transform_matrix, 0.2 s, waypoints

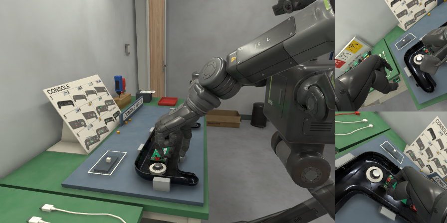R 469 133 46, 0 0 -100, 100 7 0, 0, tips 15 36 124, 16 56 126, 6 44 72, -10 40 65, -22 39 58. L 420 310 166, 0 0 -100, -100 0 0, 25, tips 15 -19 125, 15 -74 126, 7 -44 74, -10 -40 66, -21 -39 60. Base. Camera 354 758 428, 16 -93 -32, -98 -17 1
right matrix: -0.073 0.997 -0.003 0.469 0.997 0.073 -0.001 0.133 -0.001 -0.003 -1.000 0.046; gripper: 0.000; thumb: 0.015 0.036 0.124; index: 0.016 0.056 0.126; middle: 0.006 0.044 0.072; ring: -0.010 0.040 0.065; little: -0.022 0.039 0.058
left matrix: -0.005 -1.000 0.002 0.420 -1.000 0.005 -0.004 0.310 0.004 -0.002 -1.000 0.166; gripper: 0.025; thumb: 0.015 -0.019 0.125; index: 0.015 -0.074 0.126; middle: 0.007 -0.044 0.074; ring: -0.010 -0.040 0.066; little: -0.021 -0.039 0.060
base: 0.000 0.000 0.000

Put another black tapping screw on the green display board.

right matrix: -0.074 0.997 -0.003 0.469 0.997 0.074 -0.001 0.133 -0.001 -0.003 -1.000 0.044; thumb: 0.015 0.038 0.124; index: 0.016 0.054 0.125; little: -0.021 0.039 0.059
left matrix: -0.005 -1.000 0.003 0.420 -1.000 0.005 -0.002 0.310 0.002 -0.003 -1.000 0.166; thumb: 0.015 -0.020 0.125; index: 0.015 -0.075 0.126; middle: 0.007 -0.043 0.074; ring: -0.010 -0.040 0.065
